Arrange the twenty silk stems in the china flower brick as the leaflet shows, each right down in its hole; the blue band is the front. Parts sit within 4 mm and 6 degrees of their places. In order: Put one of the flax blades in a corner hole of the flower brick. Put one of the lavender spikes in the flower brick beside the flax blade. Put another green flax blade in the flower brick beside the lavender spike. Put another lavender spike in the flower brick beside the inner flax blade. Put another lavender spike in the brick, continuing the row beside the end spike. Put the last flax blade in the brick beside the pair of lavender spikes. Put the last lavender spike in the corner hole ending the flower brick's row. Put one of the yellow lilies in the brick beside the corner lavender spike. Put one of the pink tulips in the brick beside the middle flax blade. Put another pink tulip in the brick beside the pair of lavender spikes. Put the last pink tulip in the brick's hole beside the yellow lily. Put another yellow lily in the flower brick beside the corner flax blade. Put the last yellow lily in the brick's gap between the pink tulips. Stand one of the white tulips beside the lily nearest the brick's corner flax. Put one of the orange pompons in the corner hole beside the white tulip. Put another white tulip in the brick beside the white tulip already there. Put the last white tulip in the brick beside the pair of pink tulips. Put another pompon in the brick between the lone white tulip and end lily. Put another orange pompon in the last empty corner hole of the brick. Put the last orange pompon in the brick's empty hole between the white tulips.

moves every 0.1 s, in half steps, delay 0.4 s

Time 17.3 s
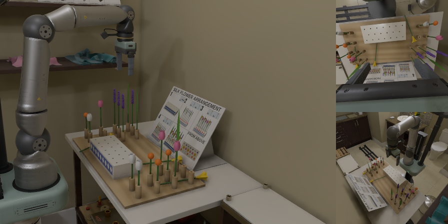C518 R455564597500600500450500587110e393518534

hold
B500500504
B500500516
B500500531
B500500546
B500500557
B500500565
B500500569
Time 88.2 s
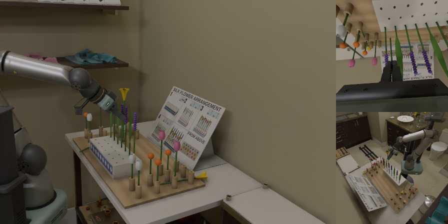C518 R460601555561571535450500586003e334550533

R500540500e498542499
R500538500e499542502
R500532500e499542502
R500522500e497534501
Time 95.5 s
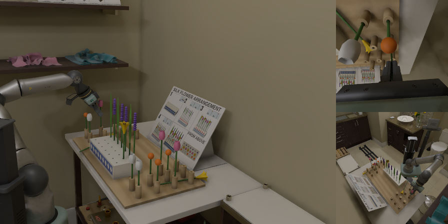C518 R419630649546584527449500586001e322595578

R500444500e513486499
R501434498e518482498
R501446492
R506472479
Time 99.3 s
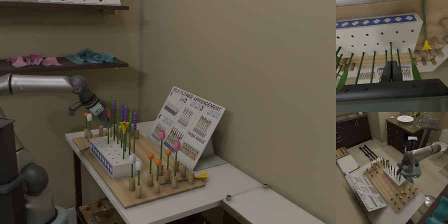C518 R439624592546585527449500586003e324581555

hold
hold
R500502500499500502515
hold
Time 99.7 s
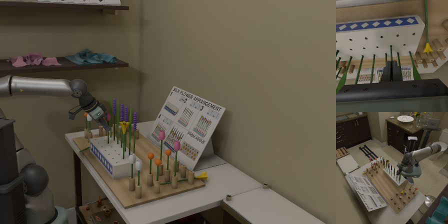C518 R439627592546584528449500586003e323581555

R500500500500500500500
hold
R495496496
R488486493
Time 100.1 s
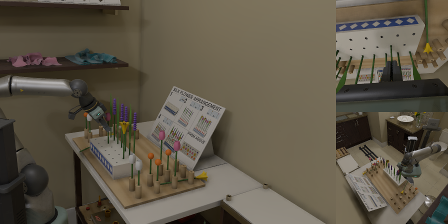C518 R439627592546585527449500586014e324581555

R477474487
R469464481
R469462475e473518493
R478468468500498500500e481512493
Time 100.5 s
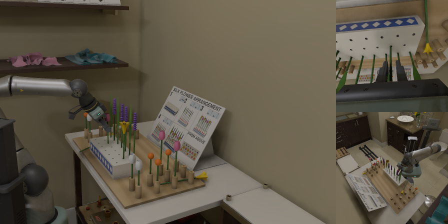C518 R438627591546585527449500586018e323581555

R500480452501496498500e497498486
R523492436501496498500e514482480
R541500424501496498503e528470479
R550506417e539466479
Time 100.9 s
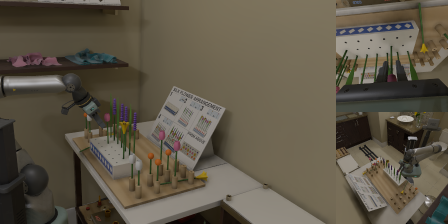C518 R432620587546584527449500586018e318585553

R553510416501496498500e545464479
R557510417
R558508418501498498504
R563508422501496498500
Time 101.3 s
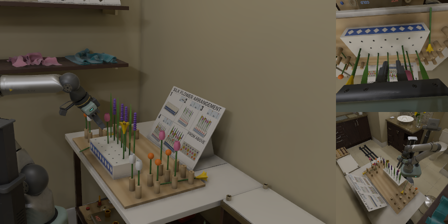C518 R436617574546584530446500584021e320582549

R566506425e572462477
R572504432499496497500e579464480
R579500443501496498500e585466476
R588498457501496498500e591468472
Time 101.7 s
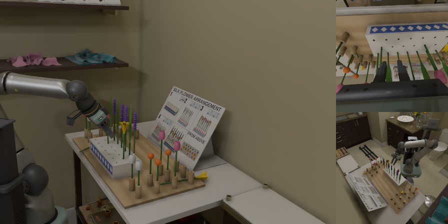C518 R449619556546583532444499583025e331573544

R593498483501496496500e590474473
R593500511501496496500
R585506536501496496500
R574518551
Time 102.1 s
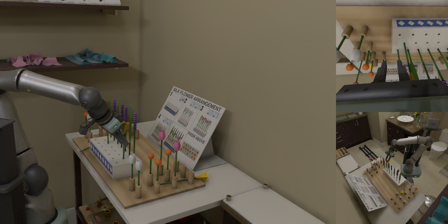C518 R465620541546582534441499581025e349565538

R561528552501498498500
R548536543
R535536531
R523528522
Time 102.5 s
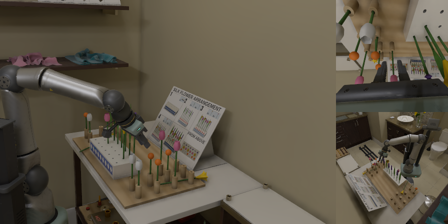C518 R485620542546581536438500579025e369560533

R514516514
hold
hold
hold
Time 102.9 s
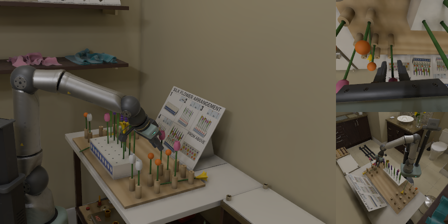C518 R496628551546581537438500578025e381560531

hold
R501500498500500500475
hold
hold
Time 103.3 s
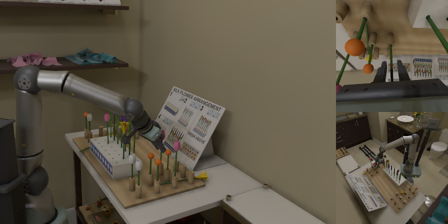C518 R497630553546581537438500578025e383560530

hold
hold
R500490500
R500478500
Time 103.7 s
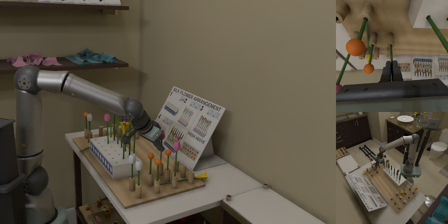C518 R498630553546581537438500578004e383560530

R500462500
R500450500
R500438500
R500430500
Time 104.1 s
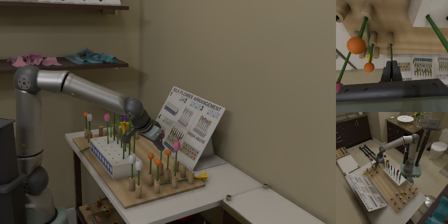C518 R498628553546581537438500578003e383560530

R493418497
R481410494
R467408491
R455410489
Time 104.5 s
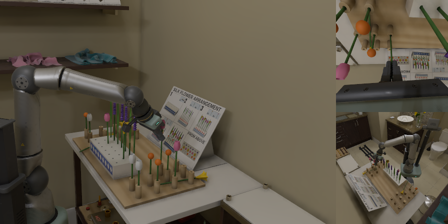C518 R498616553546581537438500578003e381560531

R442416488e458502513
R435424489
R428432491
R421438494
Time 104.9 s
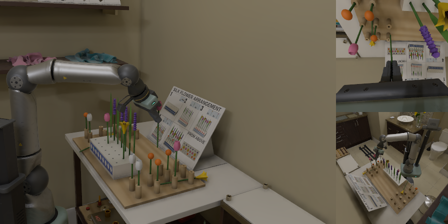C518 R492597551546581537438500578003e376560531

R413448502
R408458509
R409478522e430520519
R414498537e428524523
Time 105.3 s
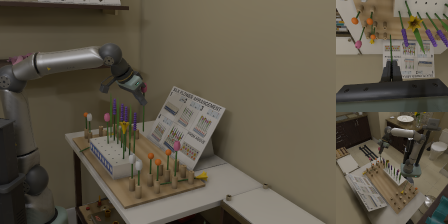C518 R477580549546581537438500578003e366561534

R430522552e432526520
R449546559e440524517
R472566564e454522514
R490576563e468516511
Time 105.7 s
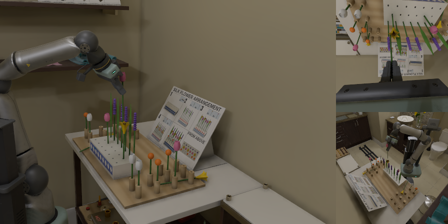C518 R457573552547581537438500578003e351564537

R502584555e480512507
R508590544e487508506
R509586527e490506503
R507576516e494502500
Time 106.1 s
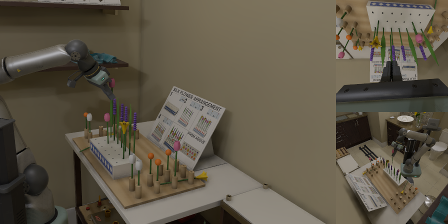C518 R448584565546581537438500578003e337569540

R502556507e494502498
R502538501e496502499
R501522498
R500512500
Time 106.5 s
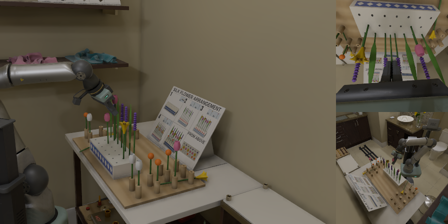C518 R449603573546581537438500578003e334571542

R498506499
hold
R500500500
hold
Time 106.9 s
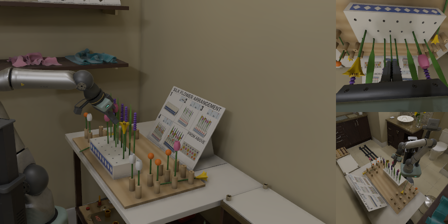C518 R450611574546581537438500578003e333572541

hold
R500506500
R498514499
R498520499
R498526499
R500536500
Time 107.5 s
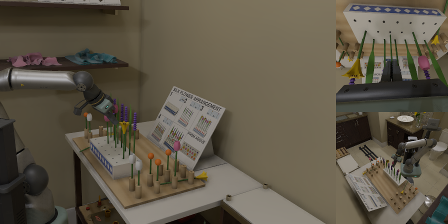C518 R449612574546581537438500578003e333572541

R500542500
R500542500e501500503
R500538500
R500526500
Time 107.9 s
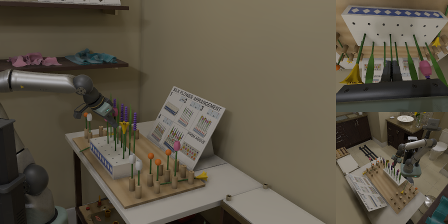C518 R449616574546581537438500578003e332572541

R501516498
hold
hold
hold
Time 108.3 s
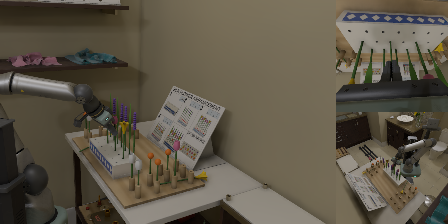C518 R449625574546581537438500578003e333572540

R500502500500500500515
hold
hold
hold
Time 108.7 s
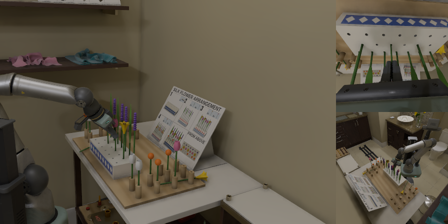C518 R449627574546581537438500578003e333572540

R498498499
R491490494
R482480486
R472470478
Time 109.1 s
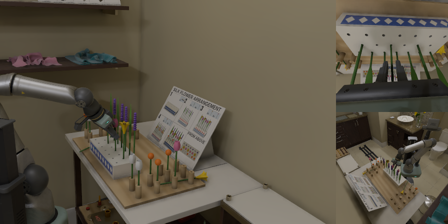C518 R449627574546581537438500578018e333572540

R470466473
R482472465499502502500e480514507
R501484455499506502500e498502510
R524494439499510502500e519488506
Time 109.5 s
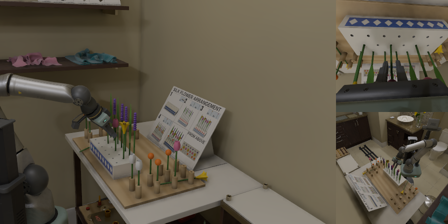C518 R446624572546581537438500578018e330573540

R543498425497512503504e540476501
R559500422497512503500e558468499
R569498424499512504500e570464498
R575498431499512504503
